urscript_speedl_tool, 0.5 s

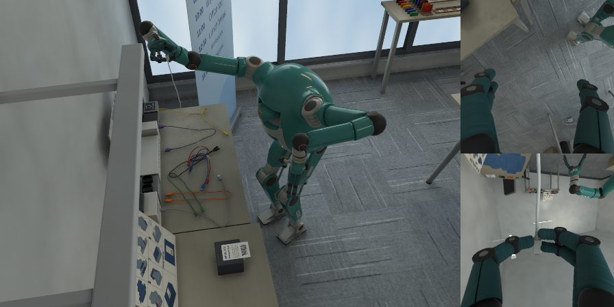R -305 897 1533, 48 19 -86, 87 -1 49, 6, tips 0 -13 129, 12 9 130, -12 11 131. L 220 1317 1192, 0 100 -1, 42 1 91, 126, tips 0 75 145, 12 -74 147, -12 -74 147. Base. Camera 2312, -3 69 73, 100 5 0

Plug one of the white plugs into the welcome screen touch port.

speedl(in_tool([-0.101, 0.000, -0.021, -0.01, 0.00, 0.00]), a=5) # right
rq_move(255) # right
set_thumb([0.000, 0.000, 0.000]) # right
set_index([0.000, 0.000, 0.000]) # right
set_middle([0.000, 0.000, 0.000]) # right
speedl(in_tool([0.000, 0.000, 0.000, 0.00, 0.00, 0.00]), a=5) # left
rq_move(0) # left
set_thumb([0.000, 0.000, 0.000]) # left
set_index([0.000, 0.000, 0.000]) # left
set_middle([0.000, 0.000, 0.000]) # left
set_base([0.000, 0.000, 0.000])
